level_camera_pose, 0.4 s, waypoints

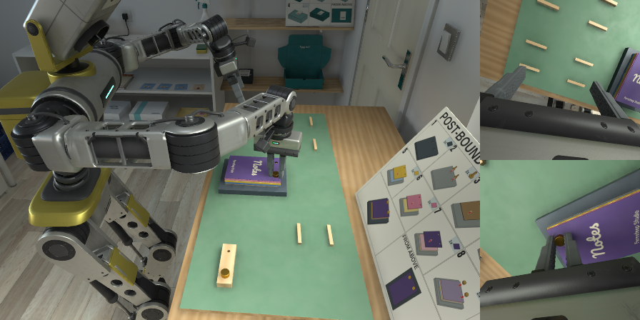R 86 556 721, 0 100 0, -96 0 29, 16. L -5 458 1008, 34 94 2, 3 0 -100, 110. Base. Camera 615, -1 58 81, 100 2 0
R521639430500600500404500529016 L499614502534594502503500400110 B500500500

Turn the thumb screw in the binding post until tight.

R521639430500600500405500530027
